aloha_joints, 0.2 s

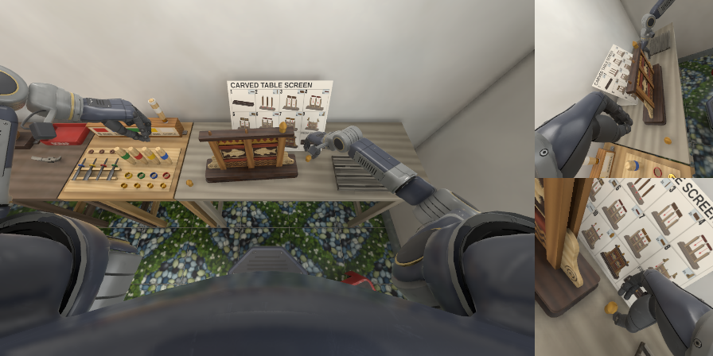R joints 52 53 -92 77 49 -43 8, 568 -192 61, 1 0 -100, 92 39 1, 31, tips 15 24 125, 24 70 126, 7 70 125, -10 40 66, -22 39 60. L joints 81 73 -67 88 105 -86 -51, 443 359 308, 4 -7 -100, -56 83 -9, 0, tips 15 -44 124, 24 -52 126, 6 -53 125, -10 -41 61, -21 -41 55. Torso joints 646. Base. Head 0 62. Camera 98 1 708, 47 0 -88, 0 -100 0
[1.422, 1.267, -1.166, 1.544, 1.827, -1.502, -0.889, 0.00, 0.015, -0.044, 0.124, 0.024, -0.052, 0.126, 0.006, -0.053, 0.125, -0.010, -0.041, 0.061, -0.021, -0.041, 0.055, 0.902, 0.926, -1.608, 1.342, 0.855, -0.755, 0.147, 0.33, 0.015, 0.024, 0.125, 0.024, 0.070, 0.126, 0.007, 0.070, 0.125, -0.010, 0.040, 0.066, -0.022, 0.039, 0.060, 0.646, 0.000, 0.000, 0.000, 0.000, 1.083]

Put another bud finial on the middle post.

[1.422, 1.267, -1.166, 1.544, 1.827, -1.502, -0.889, 0.00, 0.016, -0.048, 0.123, 0.023, -0.049, 0.125, 0.006, -0.052, 0.124, -0.010, -0.041, 0.061, -0.021, -0.041, 0.055, 0.882, 0.888, -1.615, 1.283, 0.826, -0.711, 0.140, 0.33, 0.015, 0.023, 0.125, 0.024, 0.070, 0.126, 0.007, 0.070, 0.125, -0.010, 0.040, 0.066, -0.021, 0.039, 0.059, 0.646, 0.000, 0.000, 0.000, -0.001, 1.082]
